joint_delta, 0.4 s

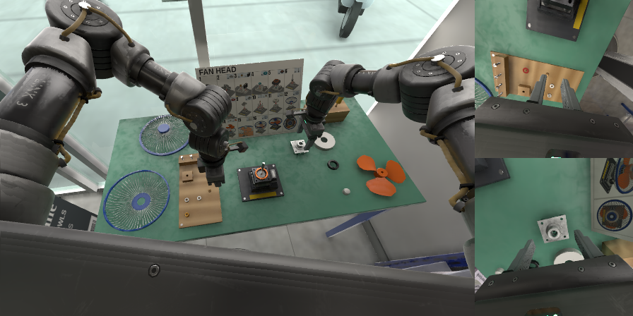R joints 89 12 -127 61 -56 16 40, 627 -204 74, 0 0 -100, 97 26 0, 78. L joints 95 11 -117 122 -65 -9 122, 387 102 132, 0 0 -100, -97 -25 0, 29. Torso joints 815. Camera 119 7 697, 53 6 -85, 11 -99 0

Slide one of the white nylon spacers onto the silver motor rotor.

R499500500499501500499500 L443579436544528396450500
